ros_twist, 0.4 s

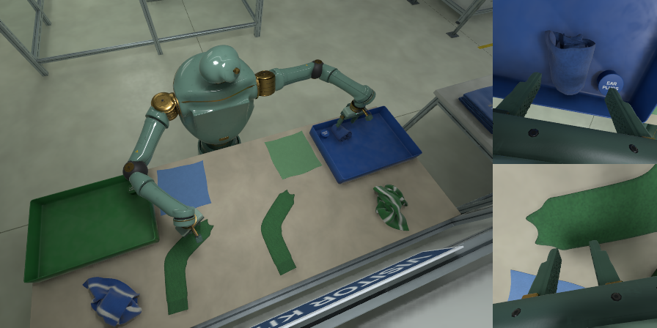R 601 -276 68, 0 1 -100, 48 -88 -1, 38. L 337 655 120, 1 0 -100, -1 -100 0, 85. Base. Camera 857 -163 1094, -42 19 -89, 34 94 4

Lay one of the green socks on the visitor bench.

right_twist: {linear: {x: 0.000, y: 0.000, z: 0.000}, angular: {x: 0.00, y: 0.00, z: 0.00}}
right_gripper: {position: 0.038}
left_twist: {linear: {x: -0.002, y: -0.005, z: 0.015}, angular: {x: 0.00, y: 0.00, z: 0.00}}
left_gripper: {position: 0.085}
cmd_vel: {linear: {x: 0.000, y: 0.000}, angular: {z: 0.000}}
